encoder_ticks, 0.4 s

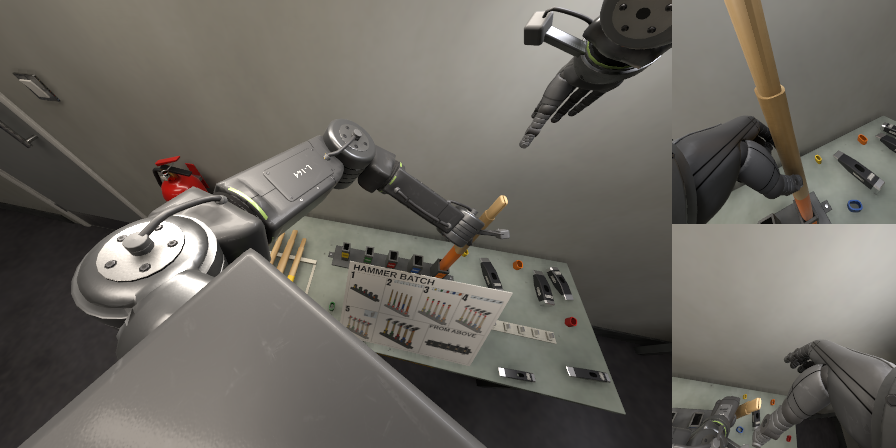R joints 117 16 -96 86 81 -81 71, 569 5 627, 0 0 -100, 100 0 0, 81, tips 13 -10 103, 18 89 104, 3 90 105, -11 90 102, -24 88 86. L joints 81 11 -114 80 33 -53 134, 608 -40 287, 18 -43 -88, -92 -40 1, 19, tips 13 -18 105, 13 -61 105, 5 -38 53, -9 -36 47, -18 -35 43. Torso joints 896. Base. Head 39 55. Camera 112 45 834, 44 36 -82, 63 -78 0
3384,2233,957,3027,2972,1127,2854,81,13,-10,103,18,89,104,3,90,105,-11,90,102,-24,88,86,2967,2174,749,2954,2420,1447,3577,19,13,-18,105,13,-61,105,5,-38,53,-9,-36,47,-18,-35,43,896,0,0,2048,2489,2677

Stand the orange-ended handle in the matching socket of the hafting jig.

3384,2233,957,3027,2972,1127,2854,81,13,-10,103,18,89,104,3,90,105,-11,90,102,-24,88,86,2950,2170,747,2940,2405,1454,3582,4,15,-32,101,15,-46,102,5,-38,53,-9,-36,47,-18,-35,43,896,0,0,2048,2489,2677
